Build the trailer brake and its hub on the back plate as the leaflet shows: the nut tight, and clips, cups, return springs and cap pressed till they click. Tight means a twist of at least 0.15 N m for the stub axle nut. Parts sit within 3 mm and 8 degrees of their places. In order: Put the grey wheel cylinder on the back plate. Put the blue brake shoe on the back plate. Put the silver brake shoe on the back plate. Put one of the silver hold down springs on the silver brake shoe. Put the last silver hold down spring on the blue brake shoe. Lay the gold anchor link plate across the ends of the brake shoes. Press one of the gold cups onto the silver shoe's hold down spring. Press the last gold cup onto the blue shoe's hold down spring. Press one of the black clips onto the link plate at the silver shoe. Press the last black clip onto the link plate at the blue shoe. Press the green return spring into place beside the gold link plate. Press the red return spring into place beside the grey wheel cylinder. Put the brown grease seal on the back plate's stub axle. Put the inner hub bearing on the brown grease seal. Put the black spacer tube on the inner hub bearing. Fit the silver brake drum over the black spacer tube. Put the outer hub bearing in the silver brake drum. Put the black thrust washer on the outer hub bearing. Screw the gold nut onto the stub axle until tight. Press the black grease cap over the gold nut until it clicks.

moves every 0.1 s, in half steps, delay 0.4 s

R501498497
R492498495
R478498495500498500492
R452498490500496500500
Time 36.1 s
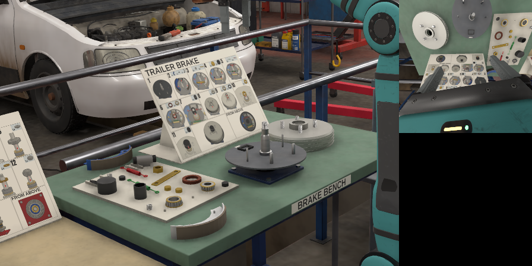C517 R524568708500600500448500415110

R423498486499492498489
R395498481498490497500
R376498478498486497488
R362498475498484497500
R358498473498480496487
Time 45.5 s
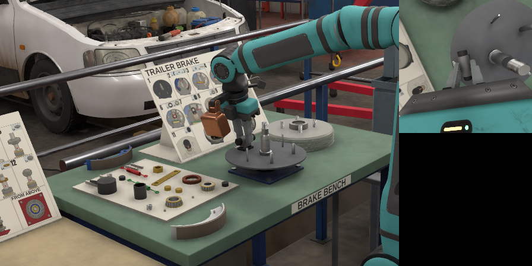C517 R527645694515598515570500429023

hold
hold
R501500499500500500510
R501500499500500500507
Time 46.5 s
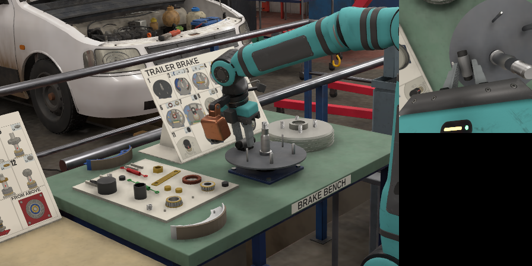C517 R527647693515598515570500429030

R464430491499502501504
R429438482497504503500
R396458473496506504503
R373478469496508504500
R361492465496508504504
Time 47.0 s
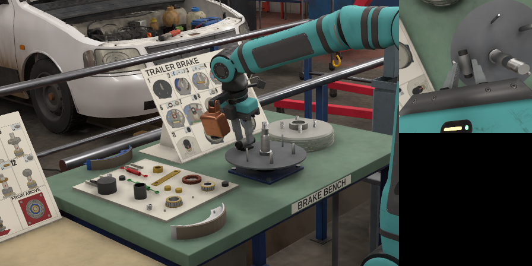C517 R527644693515598515570500429030

R358496464495510506500
R356498464493510508504
R354500467493510508500
R355500470494512508500
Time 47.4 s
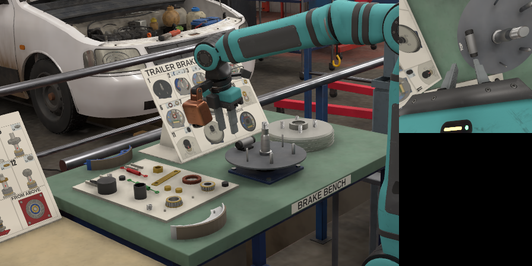C517 R511636690514598513568500426041

R352500475494512508500
R353500483493512509503
R352500496493512510500
R354500509494512511500
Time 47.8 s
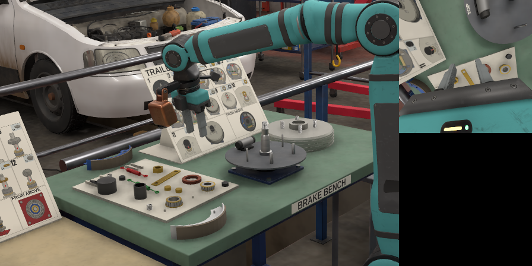C517 R488636685512599510564500423045

R357500528495512511500
R363498546496510509500
R374500569494510508500
R387502586495510508500
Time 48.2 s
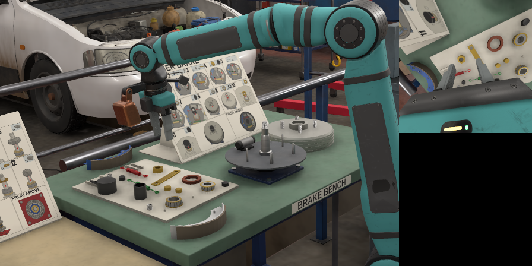C517 R465636682508600505558500419048

R400518593496508507500
R412538589497508508500
R434560570
R458570547500504504500
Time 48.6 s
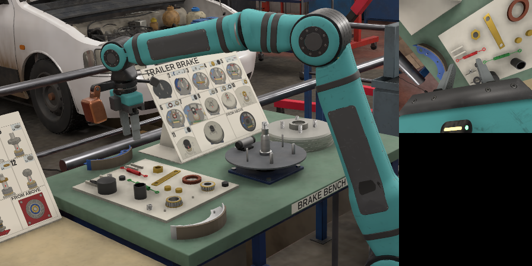C517 R446635688504600503554500416048

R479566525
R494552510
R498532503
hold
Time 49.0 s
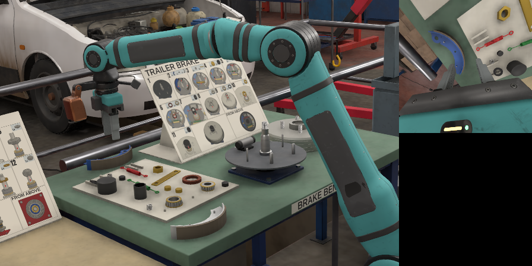C517 R430642703501600500550500413048

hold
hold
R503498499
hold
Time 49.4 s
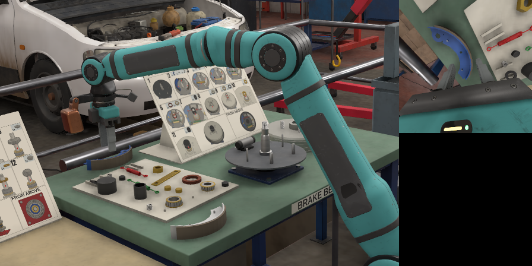C517 R429650705500600500550500413048

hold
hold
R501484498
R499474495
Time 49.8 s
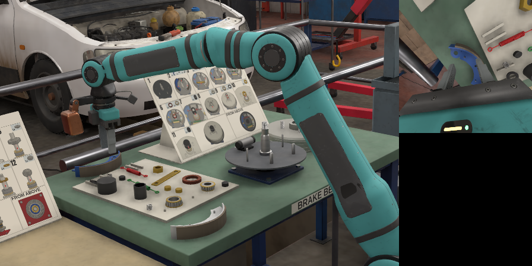C517 R428651705500600500550500413048

R486468471
R474474444500498500500
R461494418500496500500
R458516409
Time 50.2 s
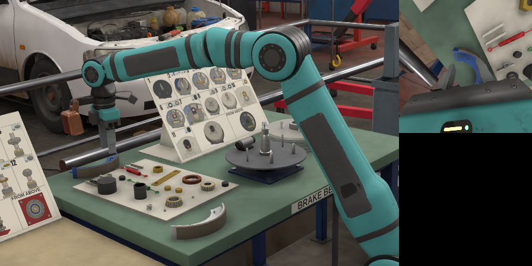C517 R428650705500600500550500413048

R469542431
R482562459499498502500
R493562484
R499550495
